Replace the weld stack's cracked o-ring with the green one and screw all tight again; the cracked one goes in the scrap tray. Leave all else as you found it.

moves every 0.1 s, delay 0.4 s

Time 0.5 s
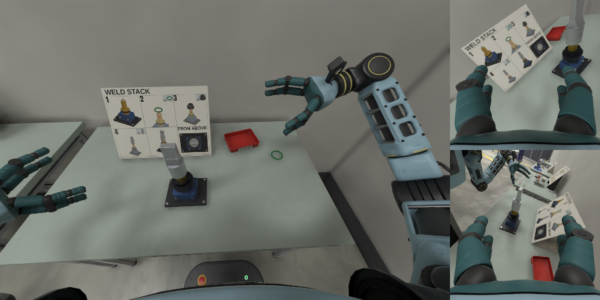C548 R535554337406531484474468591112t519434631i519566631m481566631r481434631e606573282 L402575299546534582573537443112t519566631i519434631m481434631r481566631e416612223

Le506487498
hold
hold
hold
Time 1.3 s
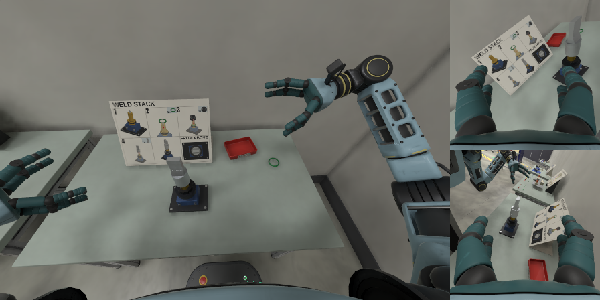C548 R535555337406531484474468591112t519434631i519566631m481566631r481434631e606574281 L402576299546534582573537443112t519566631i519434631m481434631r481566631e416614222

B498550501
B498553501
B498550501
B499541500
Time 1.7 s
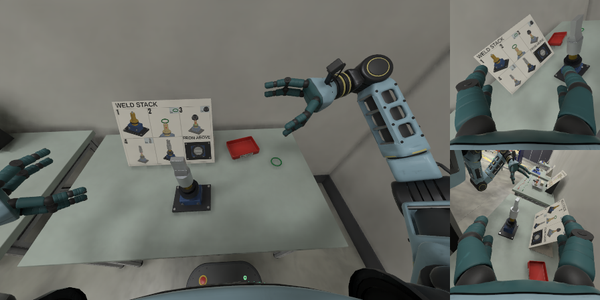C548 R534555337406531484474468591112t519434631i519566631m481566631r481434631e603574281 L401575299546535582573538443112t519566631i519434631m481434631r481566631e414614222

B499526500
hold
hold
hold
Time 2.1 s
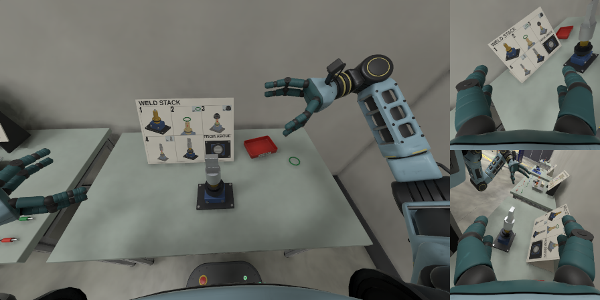C548 R536554337406532484474468591112t519434631i519566631m481566631r481434631e607574282 L402576299546534582574537443112t519566631i519434631m481434631r481566631e418614222

hold
hold
hold
hold
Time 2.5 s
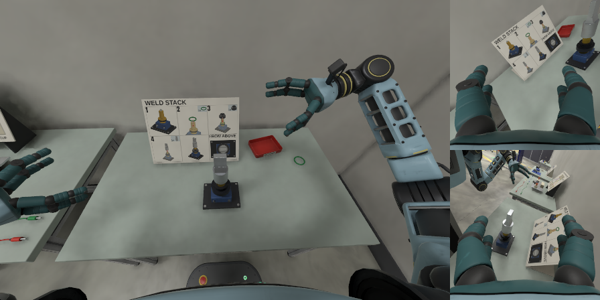C548 R536555337406531484474468591112t519434631i519566631m481566631r481434631e605574281 L402576299546535582573538443112t519566631i519434631m481434631r481566631e416614222

hold
R499515497497504492500t500502500i500498500m500498500r500502500 L502502515502506514500t500498500i500503500m500503500r500497500
R496532496494509484500t500512500i500488500m500488500r500512500 L501505532504512529500t500488500i500512500m500512500r500488500
R495549494491516476500 L503508550506521545500t500488500i500512500m500512500r500488500
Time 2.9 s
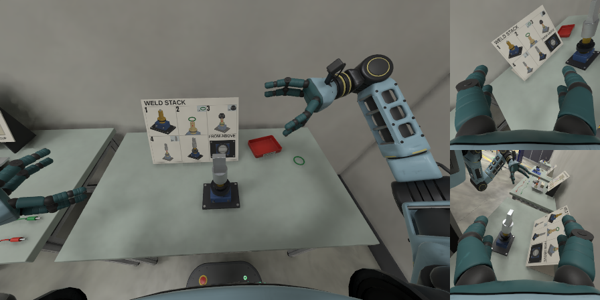C548 R535555337406531484474468591112t519434631i519566631m481566631r481434631e606574281 L402576299546534582573537443112t519566631i519434631m481434631r481566631e417614222

R497558494489521471500t500511500i500489500m500489500r500511500 L507509559507527555500t500489500i500511500m500511500r500489500
R502560494489525469500t500504500i500497500m500497500r500503500 L515508562507533559500t500489500i500511500m500511500r500489500
R507558495490528469500t500508500i500488501m500488501r500512501 L524505561507537560500t500489500i500511500m500511500r500489500
R513552495493530471500t500503500i500497500m500497500r500503500 L535502557506541557500t500489500i500511500m500511500r500489500
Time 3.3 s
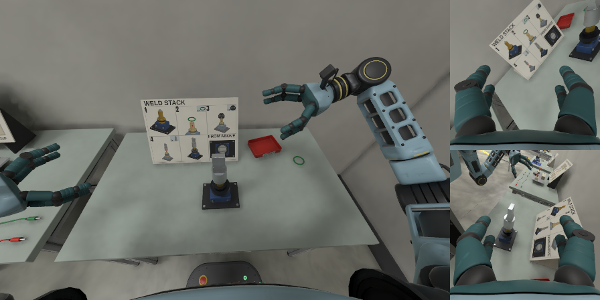C548 R534563337410543490478477595097t519444632i519557632m481557632r481443632e608574279 L402578308545543578555556438097t519556631i519443631m481443631r481557631e409611226

R518547496495532472500t500502499i500497499m500497499r500503499 L545499551505545555500t500489500i500511500m500511500r500489500e451434552
R523540496498534474500t500507500i500491500m500491500r500509500 L554497542503549552500t500498500i500503500m500503500r500497500e467434564
R526533496501536476500t500518499i500475498m500475498r500525498 L560495534502551549500t500488498i500518498m500518498r500482498e491448576
R530525495504537479500t500499500i500501499m500501499r500499499 L567492524500553544500t500497500i500504500m500504500r500496500e516464584
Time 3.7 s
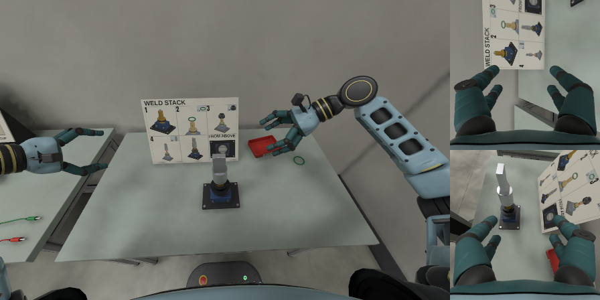C548 R536584336431572508503493600080t519452631i519548632m481548632r481452632e614571272 L410580328538566565481574435071t519543631i519455631m481455631r481545631e389597237

R532518495506537481500i500509499m500509499r500491499 L575489515498556540500t500496499i500505499m500505499r500495499e530466584
R530511495508533485500 L583487504496558536500t500502500i500497500m500497500r500503500e534454577
R525507495508527488500 L587487493495558533500e536442567
R517503496506517493500 L586487482493556528500e538438556
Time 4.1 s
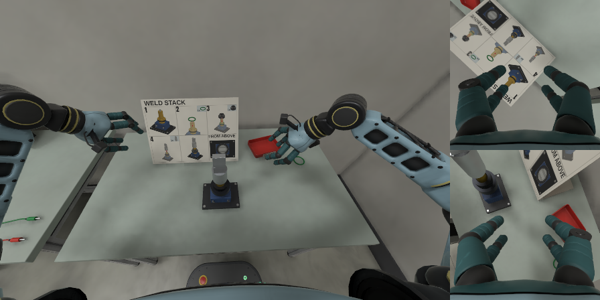C548 R545596335461587529540488591056t519462631i519535631m481535631r481465631e619566266 L429580341527584546417545468048t519533631i519468631m481468631r481532631e383578261

R508501497503509496500i500501500m500501500 L584488474492553524500e544437548
Re498504502 L580489467491551519500e548440539
R500499499 L576491462490548516500e551441530
Re500498501 L570495459489545513500e552450523
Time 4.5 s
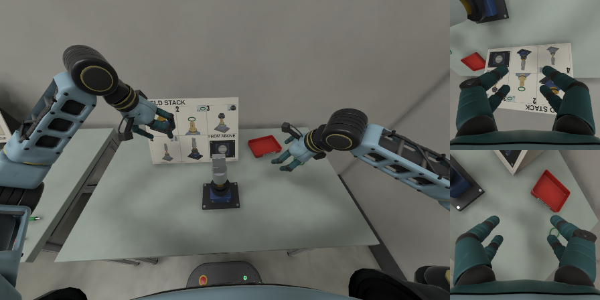C548 R554600334487588545564473572079t519452631i519548631m481548631r481452631e620564262 L456577340516595526404508528053t519534631i519466631m481466631r481535631e395563284

L563503459489540510500e551461517
L548519467491530506500e539478511
L532534477493520503500e526497508
L516545488496511501500e510512505
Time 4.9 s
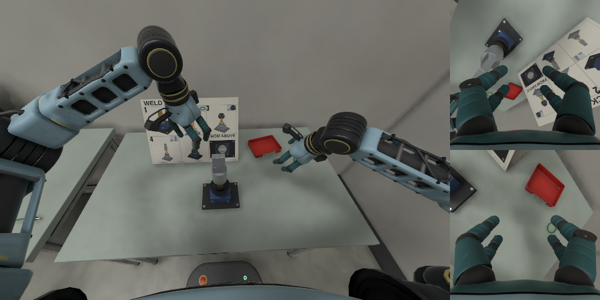C548 R555600334489588546566472570080t519452631i519548631m481548631r481452631e620564262 L482574328505599510434496575053t519535631i519465631m481465631r481535631e411543296

L506548494
L501545497
L500538498
L500531498
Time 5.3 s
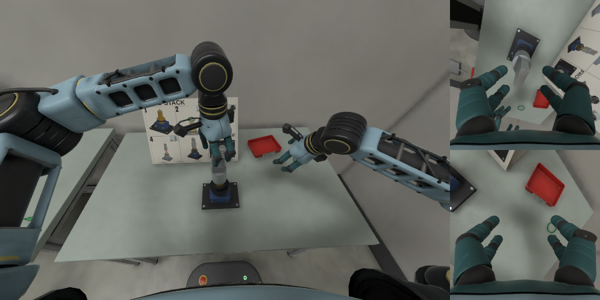C548 R554600334489588546566472570080t519452631i519548631m481548631r481452631e620564263 L494583320499600500458499591053t519535631i519465631m481465631r481535631e422539299

L499525498
L499516499
L498508499
hold
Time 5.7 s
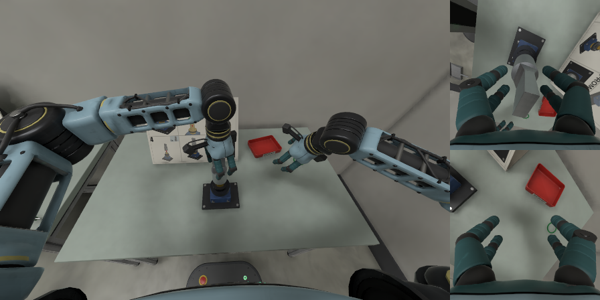C548 R555600334489588546566472570080t519452631i519548631m481548631r481452631e620564262 L495597319499600500459500591053t519535631i519465631m481465631r481535631e422546300

hold
hold
hold
hold
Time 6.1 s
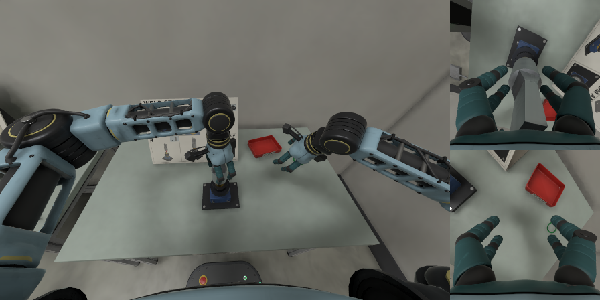C548 R555600334489588546566472570080t519452631i519548631m481548631r481452631e620564262 L495601319500600500459500591053t519535631i519465631m481465631r481535631e421548300

hold
R498499498 L498499498
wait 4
L499499499500498500500t500488500i500512500m500512500r500488500
L498499499500496500500
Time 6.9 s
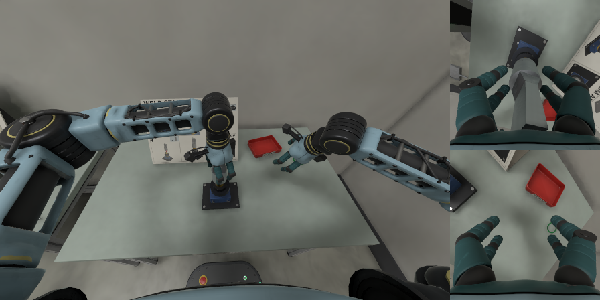C548 R554600334489588546566472570080t519452631i519548631m481548631r481452631e620564263 L495601319500600500459500591053t519535631i519465631m481465631r481535631e421548300

L498499499500494500500t500488500i500512500m500512500r500488500
L498500498500494500500t500499500i500503499m500503499r500497499
L499500498500493500500t500492497i500514495m500514495r500486495
L499500498500489500500t500484494i500525490m500526490r500475490
L499499499500473500500t500478491i500533485m500534484r500466484e501496500
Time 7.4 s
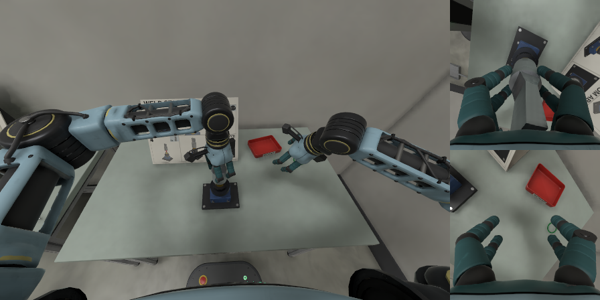C548 R554600334489588546566472570080t519452631i519548631m481548631r481452631e620564262 L495601319500600500456500590034t519525631i519475631m481474631r481525631e421548300

L499499498501454500500t500476490i500535483m500536482r500464482
L499498498501440500500t500475489i500536481m500537480r500463480
L499498499501434500500
L499498499500433500500
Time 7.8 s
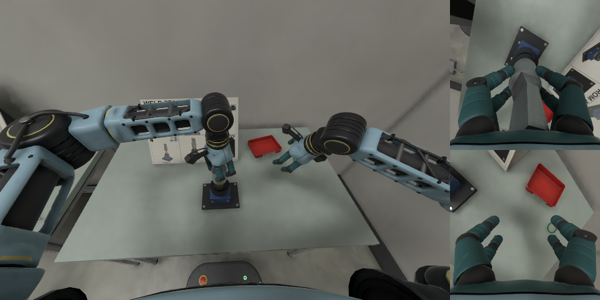C548 R554600333489588546566472570080t519452631i519548631m481548631r481452631e620564262 L495601319499600500445500583029t519523630i519477630m481477630r481523630e421548299

L498498499500432500500t499476490e500498500
L498498498500432500500
L498498498500433500500
L498498498501433500500e501496500
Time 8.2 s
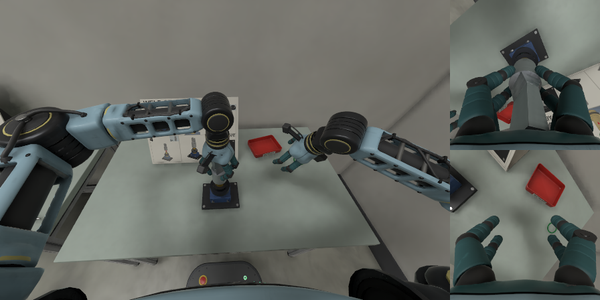C548 R554600333489588546566472570080t519452631i519548631m481548631r481452631e620564262 L495600319499600500404499527028t520522630i519478630m481477630r481523630e421547299

L498498498501433500500
L498498498501433500500
L498498498500433500500e501496500
L498498498500433500500
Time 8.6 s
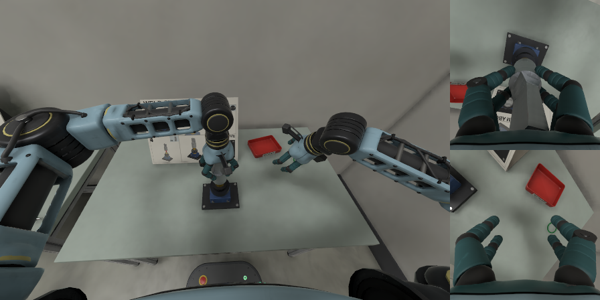C548 R554600333489588546566472570080t519452631i519548631m481548631r481452631e620564262 L494601318500600500412500452028t519522630i519477630m481477630r481523630e420546299

L498498498500433500500
L498498498500433500500
L498498498500433500500e501496500
L498498498500432500500
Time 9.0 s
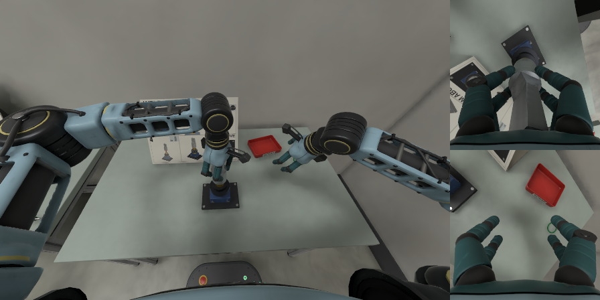C548 R554600333489588546566472570080t519452631i519548631m481548631r481452631e620564262 L494601318500600500470500405028t519522630i519477630m481477630r481523630e420545299

L498498498500432500500
L498498498500433500500e502495500
L498498498500437500500
L499498498501454500500
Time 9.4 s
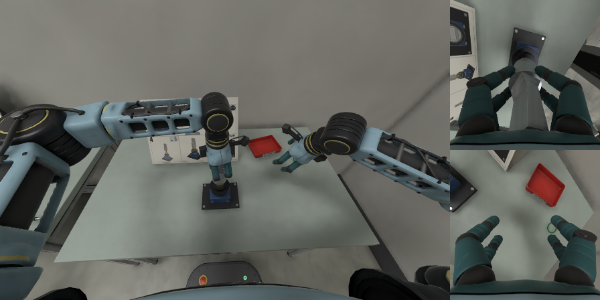C548 R554600333489588546566472570080t519452631i519548631m481548631r481452631e620564262 L494601319500600500545500411028t519522630i519477630m481477630r481523630e420544299

hold
hold
L499498498500498500500
hold
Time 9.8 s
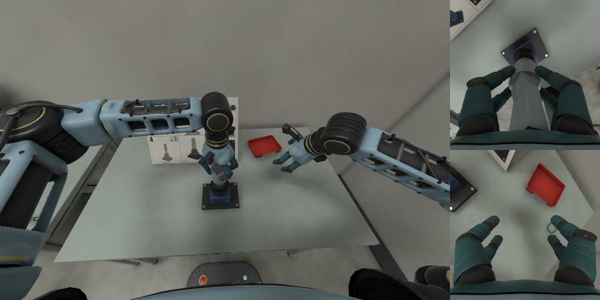C548 R554600333489588546566472570080t519452631i519548631m481548631r481452631e620564262 L494601319500600500593500463028t519522630i519478630m481477630r481523630e420543299

hold
L498498498500502500500t499488496i500520493m500520493r500480493
L498498498500504500500t500501500i500501500m500501500r500501500
L498499498500506500500t500502500i500498500m500498500r500502500
L499499498500512500500t500503500i500496500m500496500r500503500
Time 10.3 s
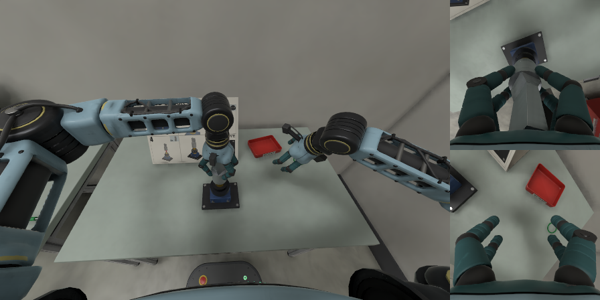C548 R554600333489588546566472570080t519452631i519548631m481548631r481452631e620564262 L495601319500600500596500470028t519522630i519478630m481477630r481523630e421543299

L499499498500530500500t500508500i500491500m500491500r500507500
L499499498500551500500t499509501i500490500m500490500r500508500
L499500499500566500500t499508501i500493500m500493500e499502500
L499500499500572500500t499503501r500503501
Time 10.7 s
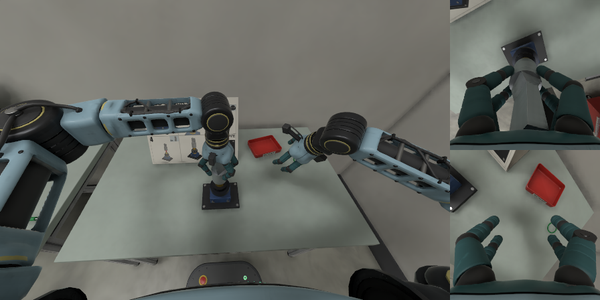C548 R554600333489588546566472570080t519452631i519548631m481548631r481452631e620564262 L494600319499600500594501465035t519526630i519475631m481475630r481527630e420543299

L499500499500573500500
L499499499499573500500
L499499499500574500500m500500501e499504500
L499499499500574500500
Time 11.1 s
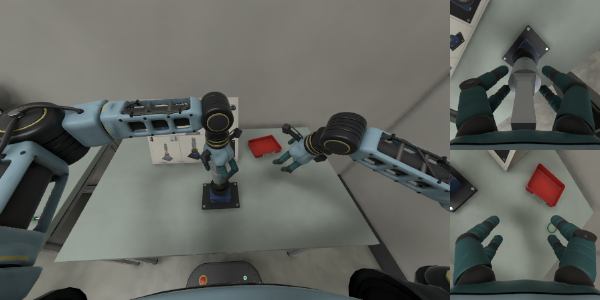C548 R554600334489588546566472570080t519452631i519548631m481548631r481452631e620564262 L495601319500600500553501415052t519535631i519466631m481466630r481534631e421544299

L499500499500574500500
L499500499500573500500e500501500
L499500499500573500500
L499500499500574500500
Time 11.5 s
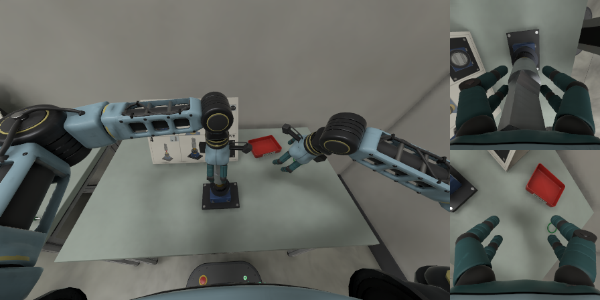C548 R554600334489588546566472570080t519452631i519548631m481548631r481452631e620564262 L494600319500600500471500404052t518534631i519466630m481466631r481534631e420545299

L499500499500574500500
L499499499500574501500e503503501
L499499499500574501500
L500499499500574500500e503500501
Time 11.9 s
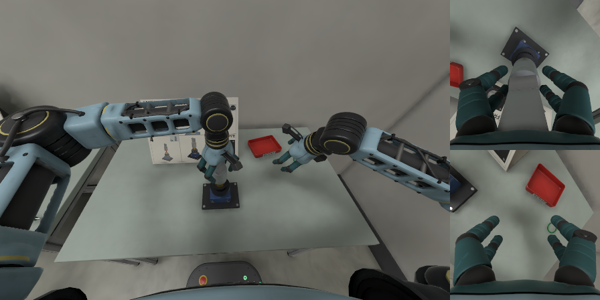C548 R554600334489588546566472570080t519452631i519548631m481548631r481452631e620564262 L494600319500600500409500458052t518534631i519466630m481466631r481534631e420546299

L500500499500574500500
L499500499500573500500
L499500498500573500500
L499499499500574500500e501499500
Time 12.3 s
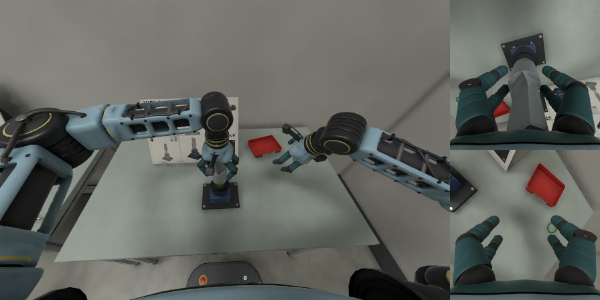C548 R554600334489588546566472570080t519452631i519548631m481548631r481452631e620564262 L494600319500600500409500541052t518534631i519466630m481466631r481534631e420547300

L499499499500574500500
L499499499500574500500
L499499499500574500500
L499500499500570500500
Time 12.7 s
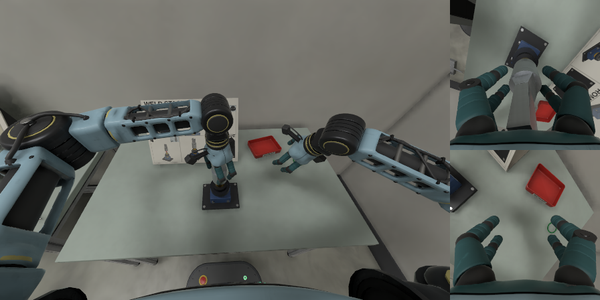C548 R554601334489588546566472570080t519452631i519548631m481548631r481452631e620564262 L495601319500600500470500595052t518534631i519466630m481466631r481534631e421548300

L499500499500550500500
L499500499501527500500
hold
hold
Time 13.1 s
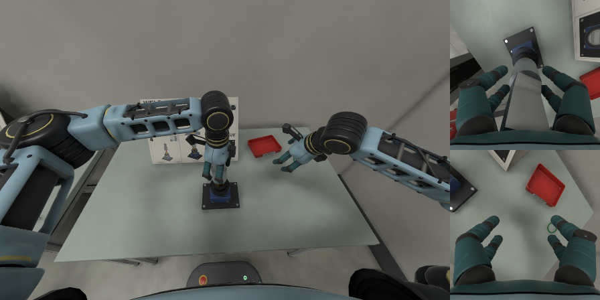C548 R554600334489588546566472570080t519452631i519548631m481548631r481452631e620564263 L495600319500600500551501586052t518534631i519466630m481466631r481534631e421548300

hold
hold
L499499499500498500500t500488500i500512501m500512500r500488500e500497500
L498499498500496500500e500497500
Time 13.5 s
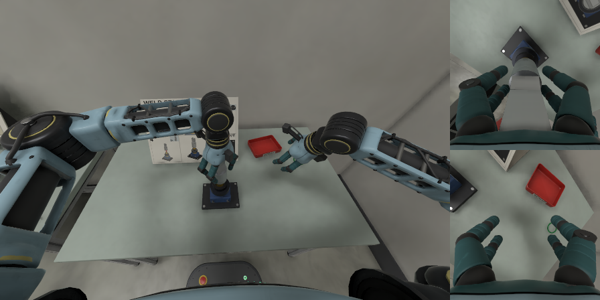C548 R554600334489588546566472570080t519452631i519548631m481548631r481452631e620564263 L495600319500600500570500571052t518534631i519466630m481466631r481534631e421549300

L498499498500494500500t500488500i500512501m500513500r500487500e500498500
L499500498500489500500t500498499i500503499m500504499r500496499
L499500498500472500500t500488495i500517493m500518493r500480492
L499500498500454499500t500477490i500532484m500533484r500466483e501498500
L498499498500440499500t500472487i500538479m500538478r500460477
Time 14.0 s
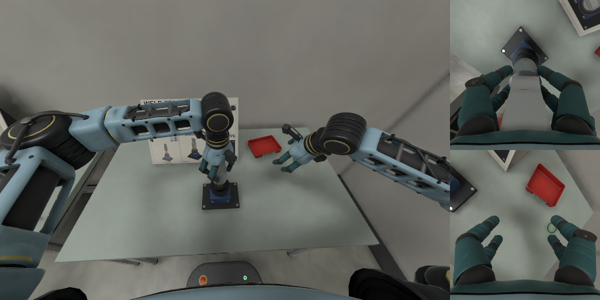C548 R554600334489588546566472570080t519452631i519548631m481548631r481452631e620564262 L494601319499600500568500574034t518525632i519475632m481475632r481526632e420548300

L498498498500434500500t500474488i500537480m500537479
L498498498500432500500t500475489m500537480r500461478
L498498498500431500500
L498498498500431500500e500498500
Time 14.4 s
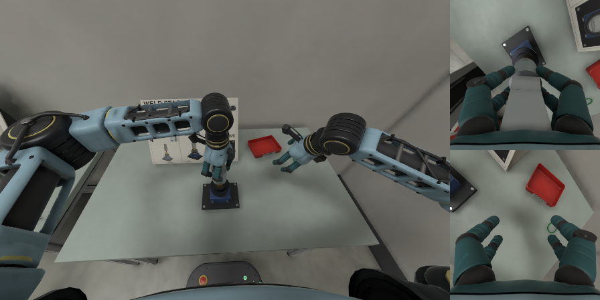C548 R554600333489588546566472570080t519452631i519548631m481548631r481452631e620564262 L495600318500600500531500595030t519523630i519477630m481478630r481524631e420548299

L498498498500431500500
L498498498500432500500
L498498498500432500500e501495500
L498498498500432500500
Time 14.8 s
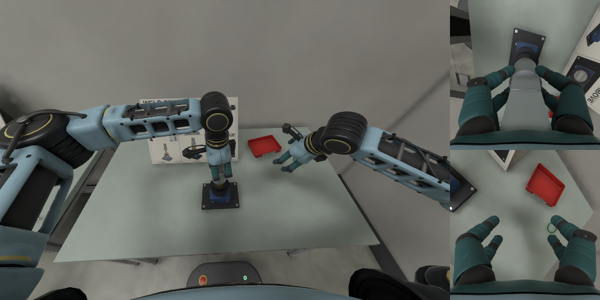C548 R554600333489588546566472570080t519452631i519548631m481548631r481452631e620564262 L494600318500600500455500589029t520523630i519477630m481478630r481523631e420548299

L498498498500431500500
L498498498500431500500
L498498498500432500500
L498498498500432500500e501496500
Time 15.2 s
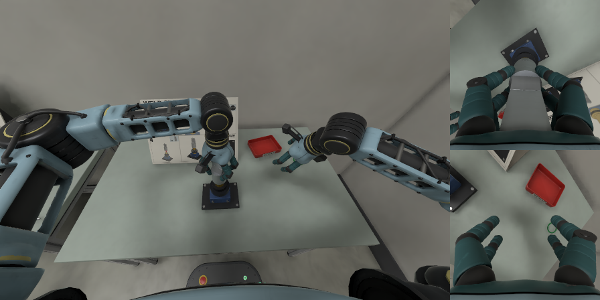C548 R554600333489588546566472570080t519452631i519548631m481548631r481452631e620564262 L494600318500600500405500531029t520522629i519477630m481478630r481523631e420546299

L498498498500432500500
L498498498500432500500
L498498497500432500500
L498498497500432500500e501496500
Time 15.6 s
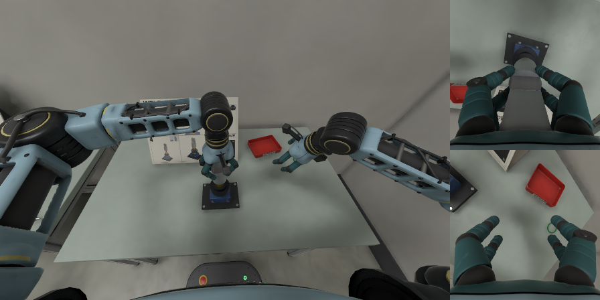C548 R554600333489588546566472570080t519452631i519548631m481548631r481452631e620564262 L494600319500600500411500454029t520522629i519477630m481478630r481523631e420546299

L498498498500431500500
L498498498500431500500
L499498498500431500500
L499498498500432500500e501496500
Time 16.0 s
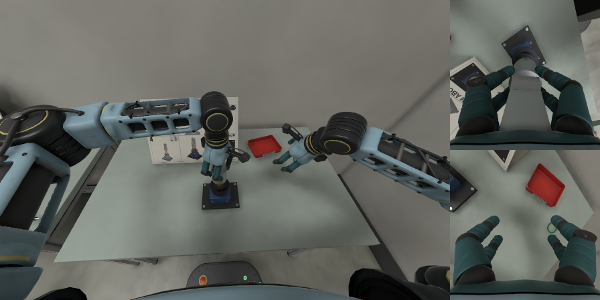C548 R554600333489588546566472570080t519452631i519548631m481548631r481452631e620564262 L494600319500600500469500405029t520522629i519477630m481478630r481523631e420545299

L499498498500432500500
L499498498500432500500
L499498498500435500500e501496500
L499498498500453500500i501537480m501537480r501461479
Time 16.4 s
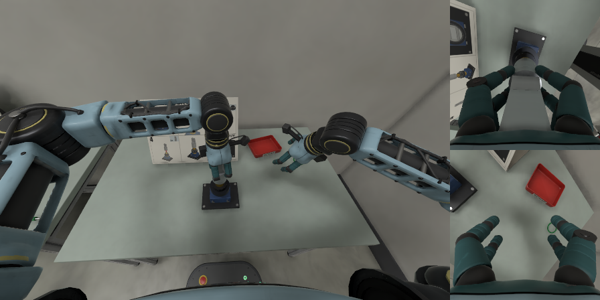C548 R554600333489588546566472570080t519452631i519548631m481548631r481452631e620564262 L494600319500600500546500411029t520522629i519477630m481478630r481523631e420544299

Li501537480m501536480r501461479
Lt498476491i501537480m501536480r501461479
Li501537480m501537480r501461479
Li502537480m502537480r502461479
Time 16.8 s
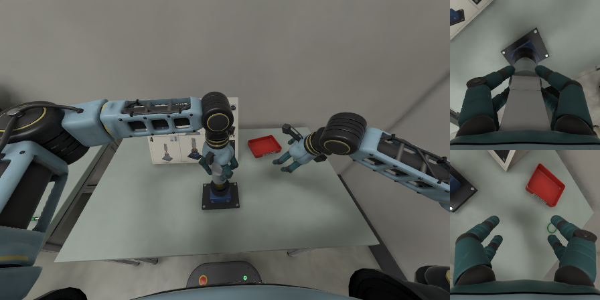C548 R554600333489588546566472570080t519452631i519548631m481548631r481452631e620564262 L494601319499600500593501464029t520522629i519477630m481478630r481523631e421543299

Lt499476490i502537479m502537479r502461478
Lt499487496i501520492m501520492r501478492
L498498498500502500500t501500500i500500501m500500501r500500501
L498498498500504500500t500502500i500498500m500498500r500502500
L498499498500507500500t500504500i500497500m500497500r500504500
L499499498500520500500t499509500i500492499m500491499r500508499
L499499499500541500500t499510501i500491500m500489500r500509500
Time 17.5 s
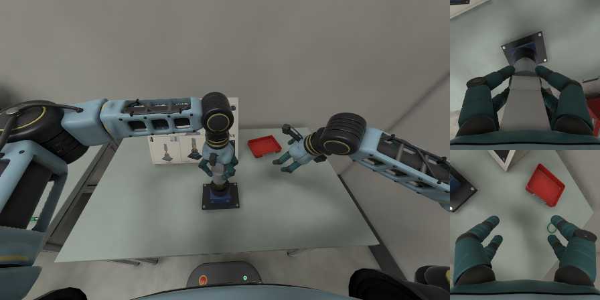C548 R554600333489588546566472570080t519452631i519548631m481548631r481452631e620564262 L495601318499600500596501471030t519523630i519476630m481477630r481524631e421543299

L499500499500559500500m500492500r500506500e500502500
L499500499500570500500t499502500i500497500m500497500
L499500499500573500500t500499500i500499500
L499499499500574500500
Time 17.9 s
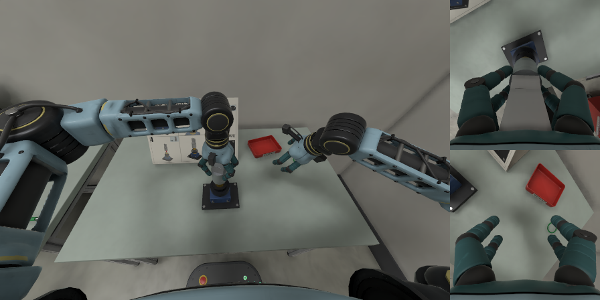C548 R554600334489588546566472570080t519452631i519548631m481548631r481452631e620564262 L494600318499600500591501459043t519530630i519471630m481471631r481530631e421544299

L499500499500574500500e499502500
L499499499500574500500
L499499499499574500500
L499499499499574500500
